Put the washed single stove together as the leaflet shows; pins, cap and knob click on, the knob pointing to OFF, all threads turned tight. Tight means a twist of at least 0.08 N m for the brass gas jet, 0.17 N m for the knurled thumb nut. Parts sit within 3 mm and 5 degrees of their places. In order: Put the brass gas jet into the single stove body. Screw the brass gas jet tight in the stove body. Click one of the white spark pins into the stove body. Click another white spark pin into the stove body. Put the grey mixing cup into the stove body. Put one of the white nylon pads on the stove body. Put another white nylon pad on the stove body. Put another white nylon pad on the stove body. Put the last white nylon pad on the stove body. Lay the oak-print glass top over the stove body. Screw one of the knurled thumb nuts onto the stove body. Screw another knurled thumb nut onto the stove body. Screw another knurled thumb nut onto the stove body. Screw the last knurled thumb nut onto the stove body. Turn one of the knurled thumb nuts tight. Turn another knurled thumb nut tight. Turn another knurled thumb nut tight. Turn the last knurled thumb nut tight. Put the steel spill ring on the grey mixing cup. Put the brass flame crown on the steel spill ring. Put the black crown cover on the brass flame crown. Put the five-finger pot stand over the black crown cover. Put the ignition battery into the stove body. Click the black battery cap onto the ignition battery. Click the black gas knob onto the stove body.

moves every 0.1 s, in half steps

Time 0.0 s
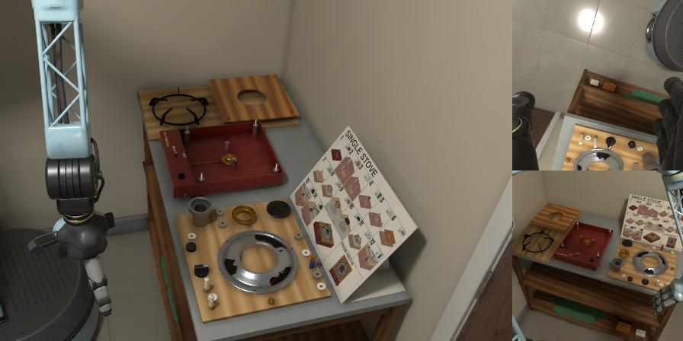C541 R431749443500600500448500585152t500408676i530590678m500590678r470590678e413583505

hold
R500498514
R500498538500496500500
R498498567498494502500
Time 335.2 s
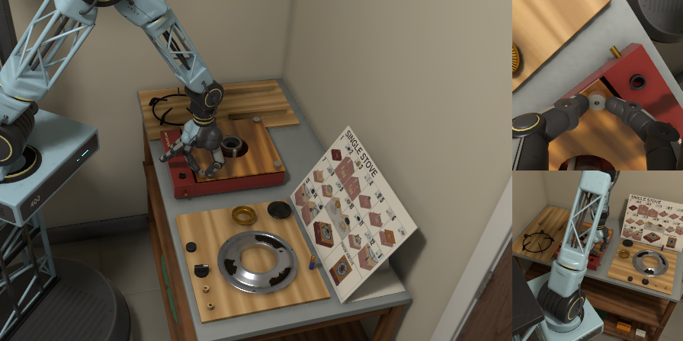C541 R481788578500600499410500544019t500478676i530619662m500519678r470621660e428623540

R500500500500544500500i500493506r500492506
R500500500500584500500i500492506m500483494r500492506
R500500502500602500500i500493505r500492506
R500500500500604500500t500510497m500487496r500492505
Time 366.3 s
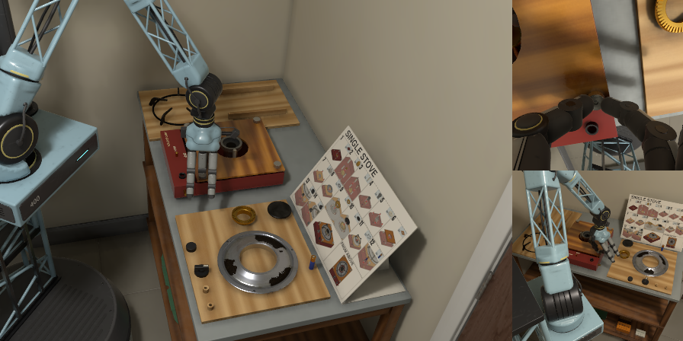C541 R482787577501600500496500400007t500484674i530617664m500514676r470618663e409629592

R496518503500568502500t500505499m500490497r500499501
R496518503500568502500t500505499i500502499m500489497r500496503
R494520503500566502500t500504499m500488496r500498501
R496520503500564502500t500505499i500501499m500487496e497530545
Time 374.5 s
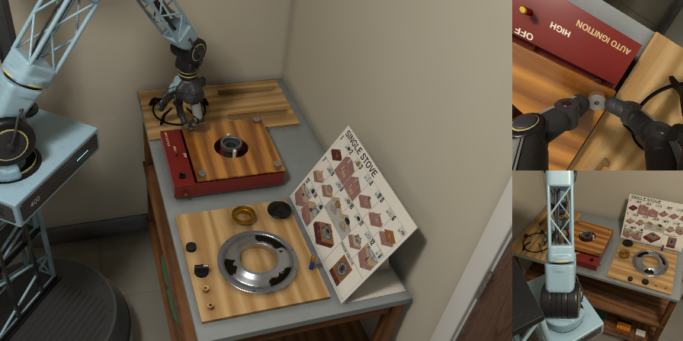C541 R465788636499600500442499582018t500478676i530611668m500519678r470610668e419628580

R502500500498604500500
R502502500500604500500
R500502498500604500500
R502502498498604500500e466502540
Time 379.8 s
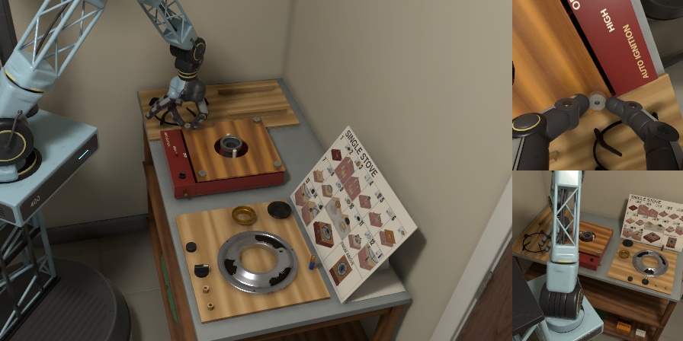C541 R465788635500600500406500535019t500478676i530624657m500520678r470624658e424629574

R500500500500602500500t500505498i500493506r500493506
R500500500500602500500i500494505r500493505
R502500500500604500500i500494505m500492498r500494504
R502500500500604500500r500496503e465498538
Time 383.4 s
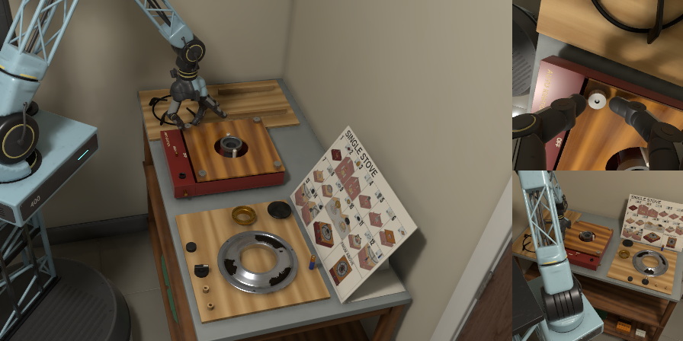C541 R465787635500600499578500563028t500474676i530624657m500525679r470619662e404628595

R498498500500398500500
R500500500500398500500r500506494
R502500498500400500500r500507494
R500500498500398502500
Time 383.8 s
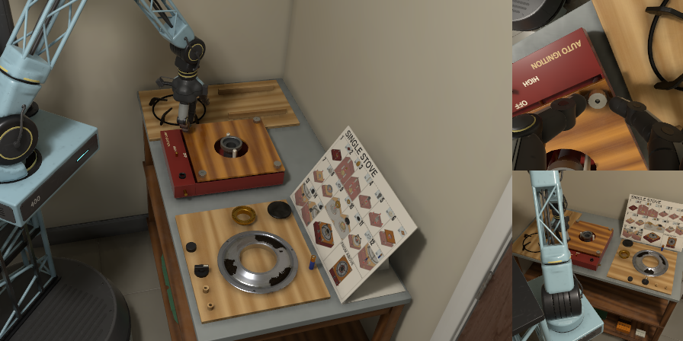C541 R465787635500600500511500599028t500474676i530624657m500525679r470620661e411627588

R498500500500398502500r500503497e530500471
R500500498500398500500r500503497
R498500500500398500500r500503497
R500500498500398500500
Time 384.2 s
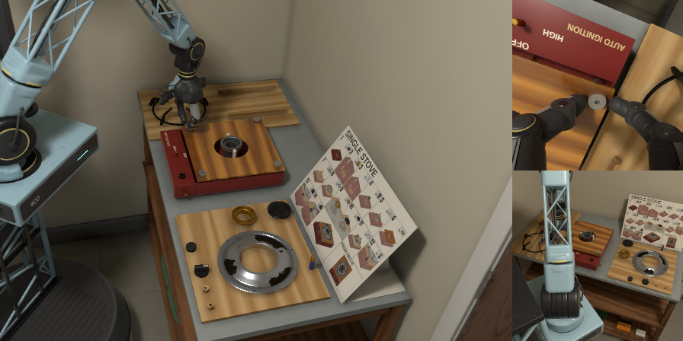C541 R465787635500600500437500578028t500474676i530624657m500525679r470621660e417628581

R500500498500398500500
R498500500500398500500m500500499r500505496
R500500498498400500500
R502502498498400502500r500502498e532510471
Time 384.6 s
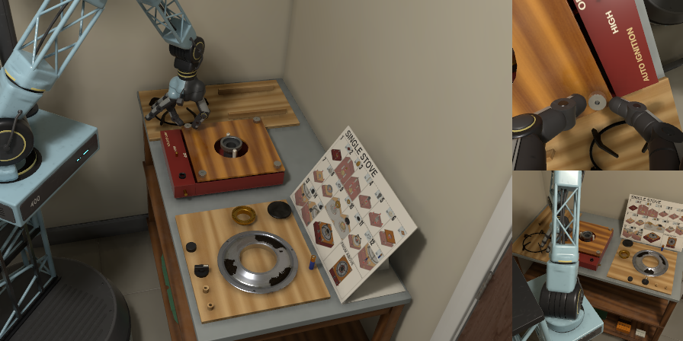C541 R465787635500600499401501511028t500474676i530624657m500525678r470625657e425629573

R500502500500404502500t500501500m500498500
R500502500500434500500t500505500m500496500
R500500498500474500500m500496500
R498500500500530500500t500505500m500496500
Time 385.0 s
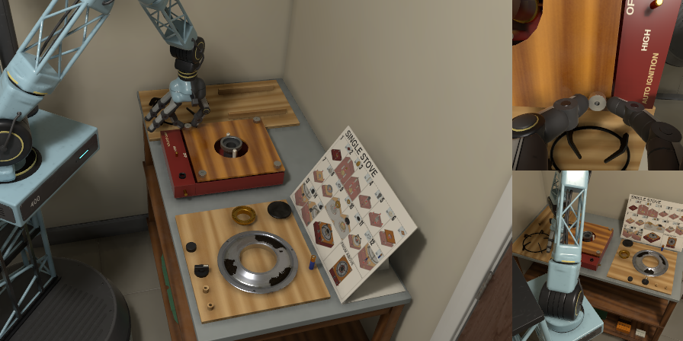C541 R465788635500600499403500474021t500477676i530624657m500521678r470625657e430631569

R498500500502578500500t500501500m500496500
R500500500500598500500m500499500
R500500500500600500500t500505499i500498502m500494498r500498502
R500500500500600500500t500505498i500494505r500494505e463492538
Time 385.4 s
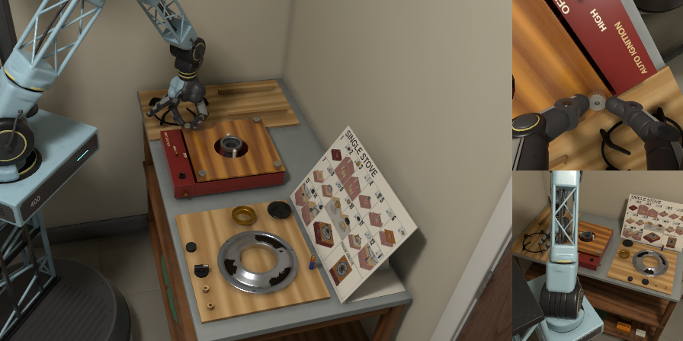C541 R465788635500600500411500545019t500478676i530624658m500520678r470624658e424629575

R500500500500600500500t500506498m500493497r500494505
R500500500500600498500i500495504m500493498r500495504
R500500500500602498500i500494504r500494504
R500500500500604500500t500504499i500494504r500494504
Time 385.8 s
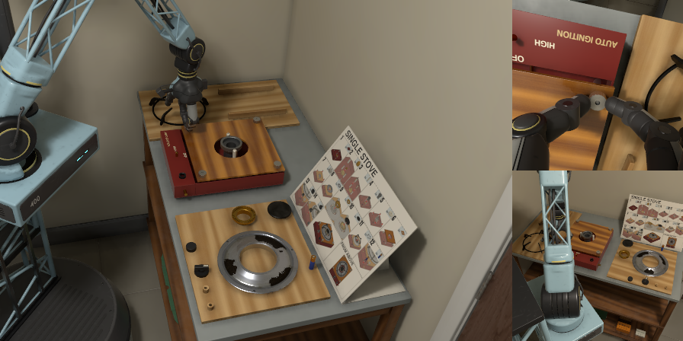C541 R465788635500600499468501595017t500479675i530616664m500519678r470616664e416628582

R502502500500604500500r500495504
R502502500500604500500e465502538
R502500500500604498500
R502502500500604498500
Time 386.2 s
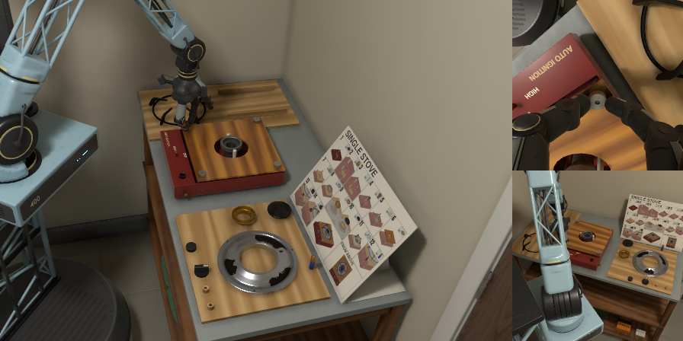C541 R465788636500600499546500589017t500479676i530613666m500519678r470613666e409628590

R502502498500604500500
R502502498500602500500
R502502498500602500500e466508540
R500502498500602498500
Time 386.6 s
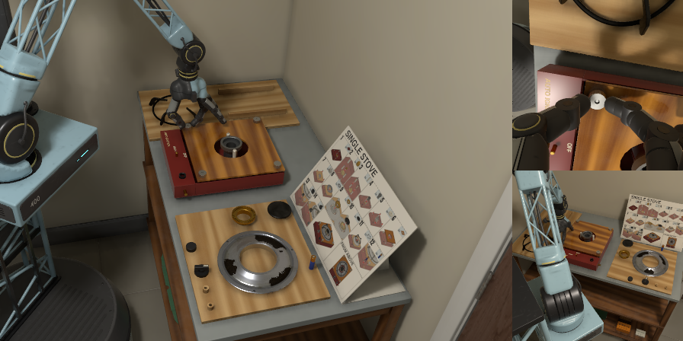C541 R465788635500600500595500530016t500479676i530613666m500518678r470613667e402629597

R500502498500600498500
R500502498500600500500
R500504498500600500500
R500504498498598500500
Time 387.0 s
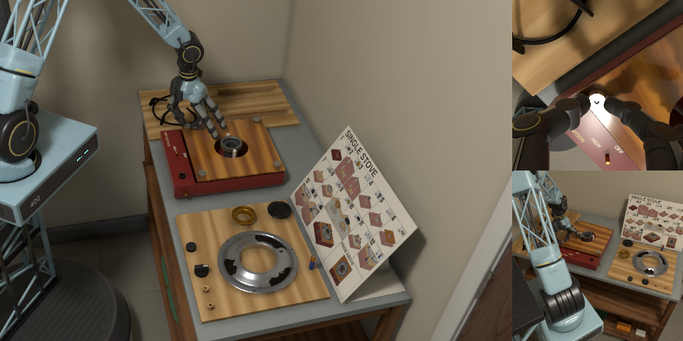C541 R465788635500600500589500455016t500479676i530613666m500518677r470613667e395631605

R500504498498598500500e462520542
R500502498500580498500t500503499m500497499
R500500498500540498500t500501500m500499500
R500498498500510500500t500499500m500501500
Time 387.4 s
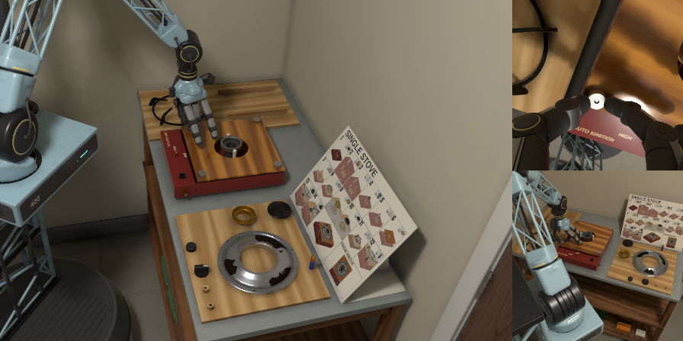C541 R465787635500600500560500420017t500478676i530613666m500518677r470613667e389634611

hold
Rt500499500m500502500
Rt500498500m500502500
Rt500496500m500504500
Rt500495500
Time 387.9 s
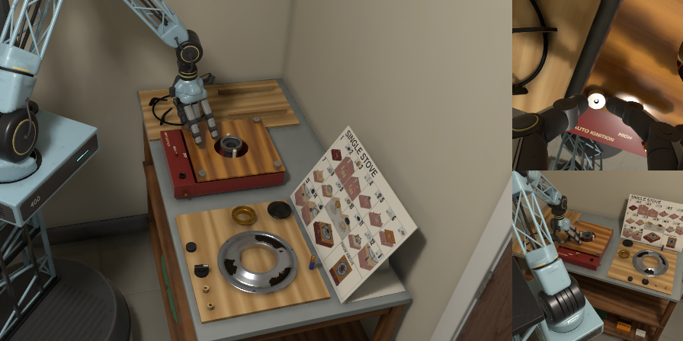C541 R465787635500600500560500420023t500475676i530613666m500521677r470613667e389634610

Rt500497500i500501499r500501499
R500500500500484500500i500506496m500502500r500506495
R500500500500446500500i500509494r500509493
R502500500500414500500i500508494r500509493
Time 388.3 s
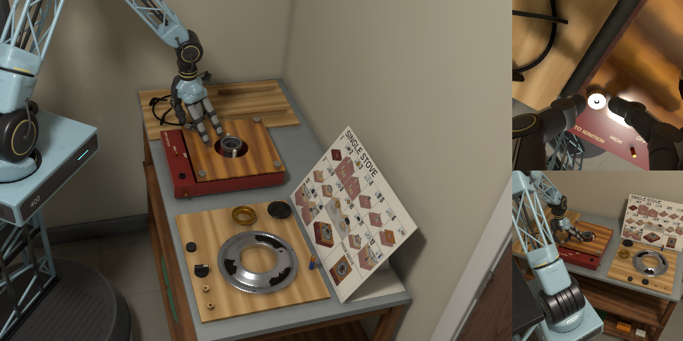C541 R465788635500600500579500439027t500473676i530621661m500524678r470619662e391633608

R502500500500404502500i500505496r500506495e532488471
R500500500500402502500i500503497r500504497
R498500500500400500500
R500498500500398500500
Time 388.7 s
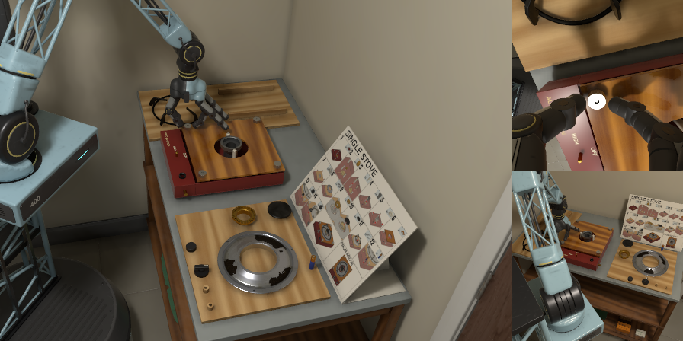C541 R465788635500600499599500511027t500473676i530621660m500524678r470624657e398630601

R500498500500398500500i500504496
R500500500500398502500i500503497
R500500500500398502500e532494469
R500500500500400500500
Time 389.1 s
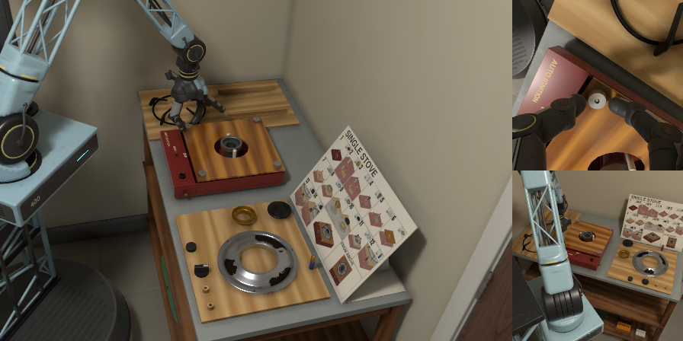C541 R465788635500600499562501578027t500473676i530620661m500524678r470625657e406628594

R498500500500398500500i500503497
R500498498500398502500
R500498498500398502500i500503497
R498500500500398502500i500503497
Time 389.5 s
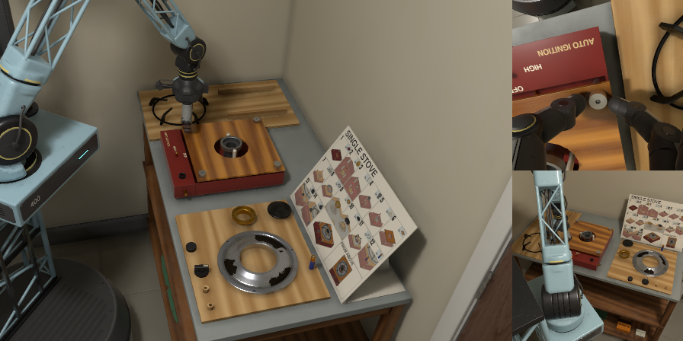C541 R465788635500600499489501599027t500473676i530618662m500524678r470625657e413628586

R500500500500398500500i500503497e528500469
R502500500502398500500i500507494
R498500498500398502500
R500500498500400502500i500508493
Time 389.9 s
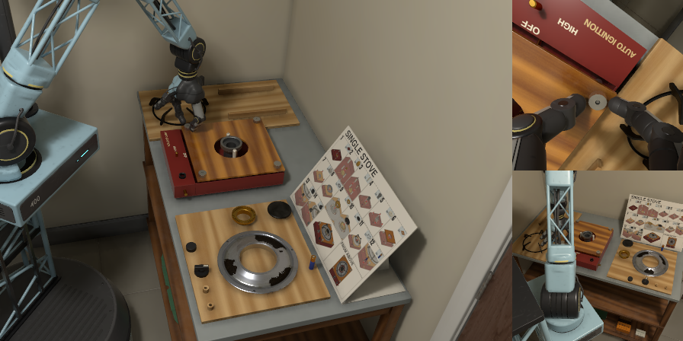C541 R465788635500600499422500562027t500473676i530623658m500524678r470625657e420628579

R500500500500400500500i500503497e530506471
R500502498500398500500
R498502498500398502500
R502502498500406502500t500502500m500499501e532510469
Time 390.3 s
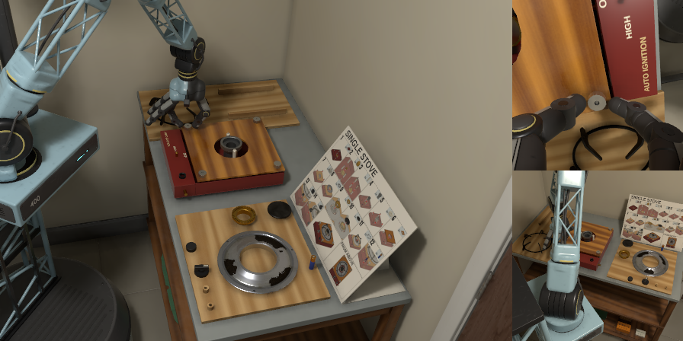C541 R465788635499600499401499490027t500473676i530625657m500524678r470625657e428630571

R500500500502438500500t500505500m500496501
R498500500502480500500t500505500
R500500498500536500500t500505500m500494500
R500500500500580500500t500501500m500494500
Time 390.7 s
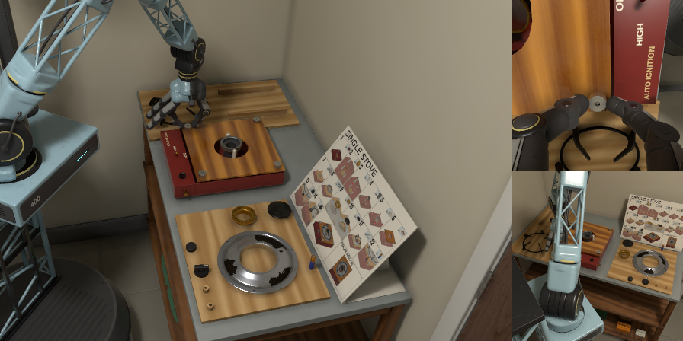C541 R465788635500600500400500491020t500477676i530625657m500521679r470625657e429630570

R498500502500598500500t500503499i500499501m500493498r500499501
R500500500500602500500t500508497i500493506m500487494r500496504
R502502500500602500500t500512495m500482492r500492506e464494540
R500500500500602500500i500492506r500492507
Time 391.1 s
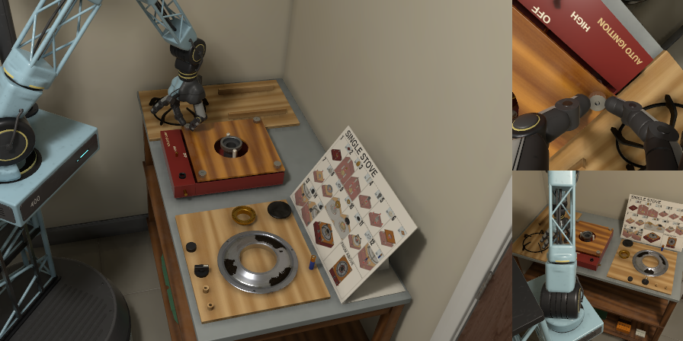C541 R465788635499600500423500564017t500479675i530619662m500519678r470619662e422629577

R500500500498604500500t500511496i500492506m500481493r500492506
R502500500498604500500t500508497i500492506m500486495r500492506
R502500500500604498500t500504499i500492505m500492497r500495504
R502500500500604498500i500494504r500503498
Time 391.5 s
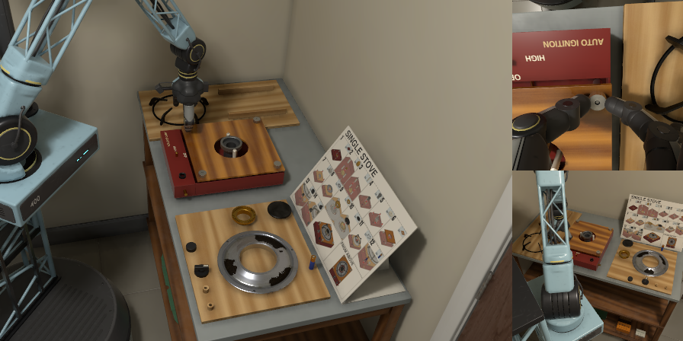C541 R465788635500600500492500600017t500479675i530609669m500520678r470609670e415628585

R502502500500604500500i500498501r500507495e465502538
R502502500500604500500i500501499r500506495
R502500498500604498500i500503498r500504496
R502502498500604498500
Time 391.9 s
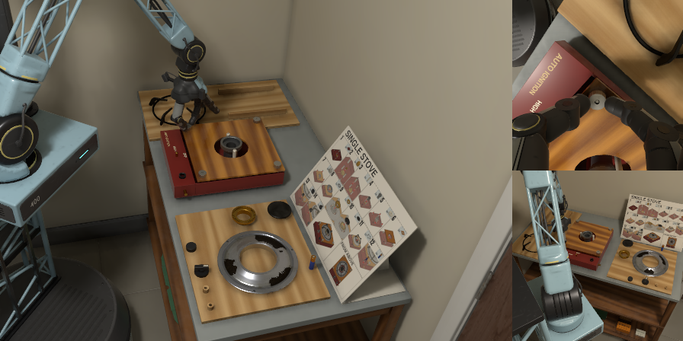C541 R465788635500600500566500575017t500479676i530610668m500519678r470612668e407628592

R500502498500604500500
R500502498500602500500
R500502498498600500500e466512542
R500502498498600500500
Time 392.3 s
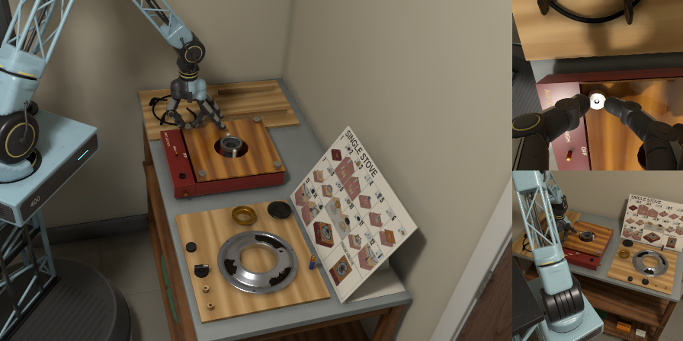C541 R465788635499600499600501507016t500479676i530611668m500518677r470611668e400630600

R500504498500600500500
R500504498500598498500e466516540
R500504498498598498500i500501499m500494499r500507495
R498504500498598500500m500495499r500505496
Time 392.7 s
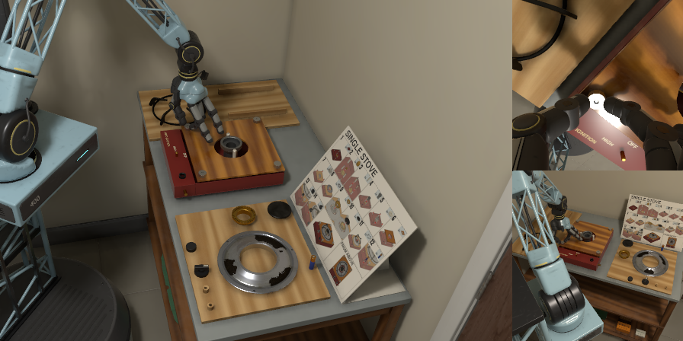C541 R465788635500600499577500436016t500478676i530611667m500518677r470613667e393633608

R500502500500574500500t500503499m500498499r500502498
R500500498500532498500t500499500i500500501m500500499r500497502
R500500498500506500500i500499501r500495504
R500500498t500499500m500501500r500496503
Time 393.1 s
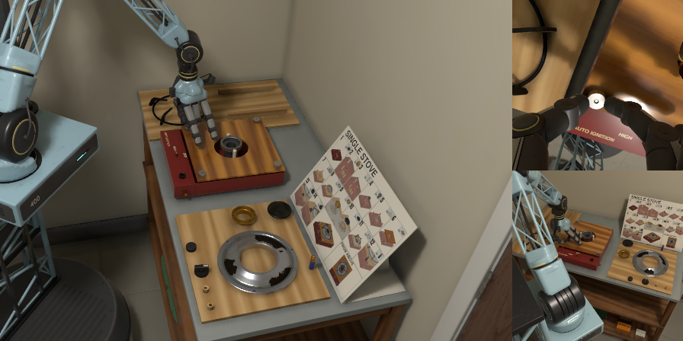C541 R465788635499600500560500420018t500477676i530611668m500518677r470612668e390634611

R500500500t500499500r500496503
Rt500498500m500502500r500499500
Rt500496500m500503500r500503498
hold
